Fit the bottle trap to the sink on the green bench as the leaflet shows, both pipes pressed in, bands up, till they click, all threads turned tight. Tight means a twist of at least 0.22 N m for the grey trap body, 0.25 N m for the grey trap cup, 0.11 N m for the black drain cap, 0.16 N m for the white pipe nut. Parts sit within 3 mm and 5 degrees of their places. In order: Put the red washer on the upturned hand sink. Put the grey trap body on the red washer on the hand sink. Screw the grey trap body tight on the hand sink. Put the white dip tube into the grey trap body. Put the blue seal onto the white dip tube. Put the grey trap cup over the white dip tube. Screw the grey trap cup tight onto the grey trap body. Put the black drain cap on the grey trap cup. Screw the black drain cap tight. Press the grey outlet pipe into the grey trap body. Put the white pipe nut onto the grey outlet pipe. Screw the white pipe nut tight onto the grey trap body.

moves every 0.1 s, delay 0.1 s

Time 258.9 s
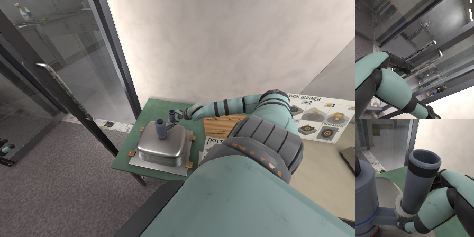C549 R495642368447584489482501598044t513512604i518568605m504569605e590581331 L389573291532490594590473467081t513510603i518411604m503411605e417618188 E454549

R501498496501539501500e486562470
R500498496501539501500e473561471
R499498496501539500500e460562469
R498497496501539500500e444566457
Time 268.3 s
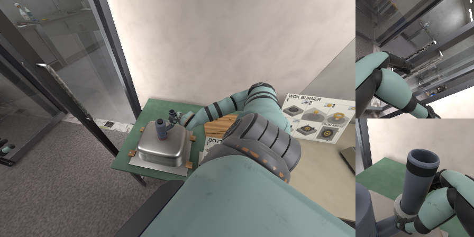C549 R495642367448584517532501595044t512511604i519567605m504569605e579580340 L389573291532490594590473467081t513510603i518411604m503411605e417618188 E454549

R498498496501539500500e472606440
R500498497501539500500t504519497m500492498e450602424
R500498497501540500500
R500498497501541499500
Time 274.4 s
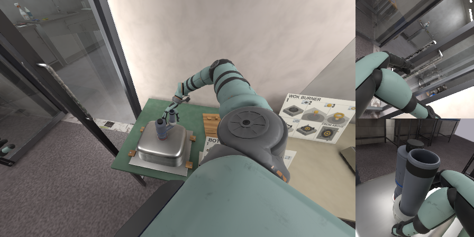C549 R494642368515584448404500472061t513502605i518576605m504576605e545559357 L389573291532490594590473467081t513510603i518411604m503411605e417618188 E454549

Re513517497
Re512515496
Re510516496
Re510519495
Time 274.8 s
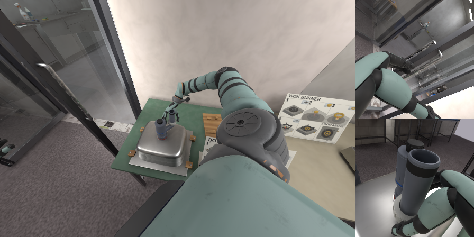C549 R494642368515584448404500472061t513502605i518576605m504576605e551566356 L389573291532490594590473467081t513510603i518411604m503411605e417618188 E454549

hold
Re503507498
hold
hold
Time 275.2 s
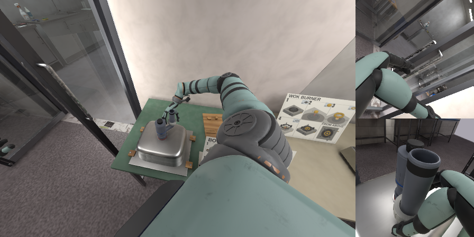C549 R494642368515584448404500473061t513502605i518576605m504576605e553570354 L389573291532490594590473467081t513510603i518411604m503411605e417618188 E454549

R500498499
Rt499501500i500498500m500498500
Rt499506500i500493500m500492500
Rt500511500i500489500m500488500
Rt500510500i500490500m500495500
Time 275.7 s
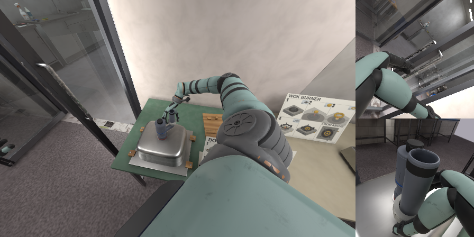C549 R494642368515584448404500473050t513507605i518570606m504569605e553569354 L389573291532490594590473467081t513510603i518411604m503411605e417618188 E454549

Rt500499500i500495500m500495500
Rt500501500i500499500m500498500
Rt501510499i500494499m500496499
Rt501518498i500490499m500494499
R501498499500502500500t501520497i500489498m500493498
R501498499500515500500t501520497i499487498m500491498
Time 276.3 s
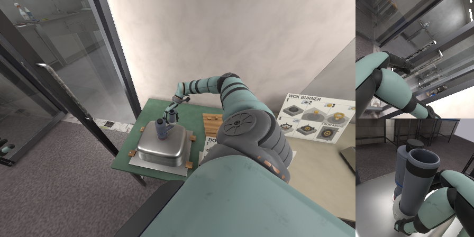C549 R494642368515584448404500473045t513509605i518566605m504567605e554569354 L389573291532490594590473467081t513510603i518411604m503411605e417618188 E454549

R502499499500529500500t502520497
R504498499500537501500
R504498499500539501500
R504499498500539500500
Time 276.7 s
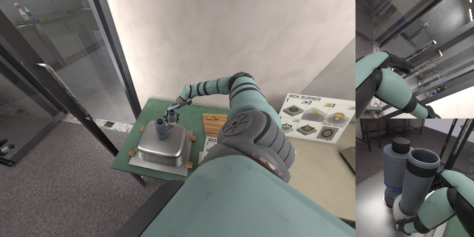C549 R494642368491584446401500516045t513509605i517566605m503567605e569565350 L389573291532490594590473467081t513510603i518411604m503411605e417618188 E454549

R504499498500539500500
R503498497500539500500
R503498497500539501500
R502498496500539501500
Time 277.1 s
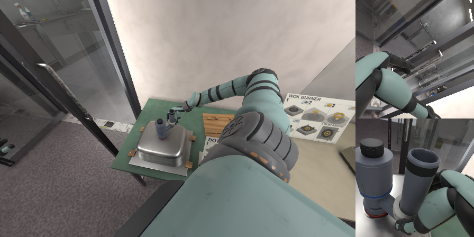C549 R494642368463584460427500568045t512509605i517566605m503567605e579558346 L389573291532490594590473467081t513510603i518411604m503411605e417618188 E454549

R502498496500539500500e501496499
R502499496500539500500e504509497
R502499495500539500500e504521496
R502499495500538500500e502534494
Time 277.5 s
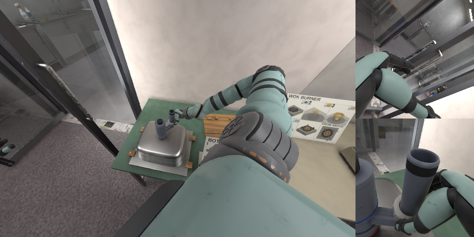C549 R495642368446584488477500597045t513509605i517566605m503567605e580561345 L389573291532490594590473467081t513510603i518411604m503411605e417619188 E454549

R501499494500538500500e500550489
R500498494500539500500e496566482
R499498495500539500500e488583470
R497498495500539500500e476600449
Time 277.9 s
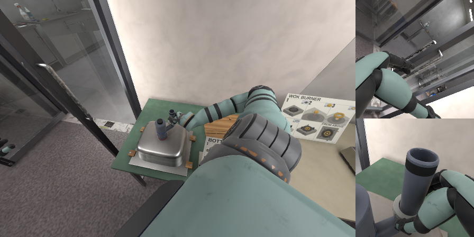C549 R495642368448583519534500594045t512509605i517566606m503567605e579587336 L389573291532490594590473467081t513510603i518411604m503411605e417618188 E454549

R498498495501539500500e456603430
R499498495501540500500e435588422
R499498496501540500500e418564425
R498499496500540500500e410538435
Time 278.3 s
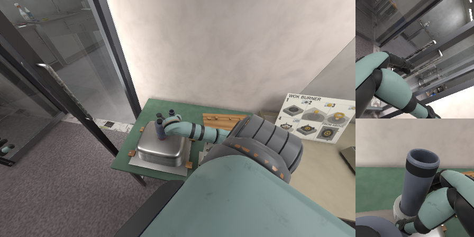C549 R495642368467583544581501559045t512509605i517566606m503567605e553624306 L389573291532490594590473467081t513510603i518411604m503411605e417618188 E454549

R498499495500538499500e410516448
R499499495500525499500e440503469
Re477500488
hold
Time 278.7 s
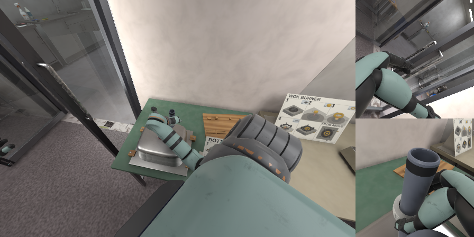C549 R496642368489584553598500520045t514509605i518566606m504567605e530628292 L389573291531490594590473467081t513510603i518411604m503411605e418619188 E454549

hold
Rt500516498i500490498m500493499
Rt500506500i500496500m500497500
Rt500499500i500501500m500501500
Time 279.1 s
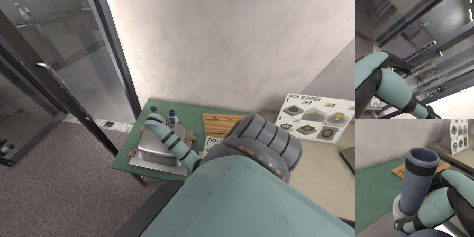C549 R495642367489584554598500519046t514508605i518567606m504567606e529628292 L389573291532490594590473467081t513510603i518411604m503411605e417618188 E454549

Rt500499500m500501500
Rt500499500i499502500m500502500
Rt500498500i499502500m500502500
Rt500495500i500506500m500505500
Rt499494500i500508500m500507500
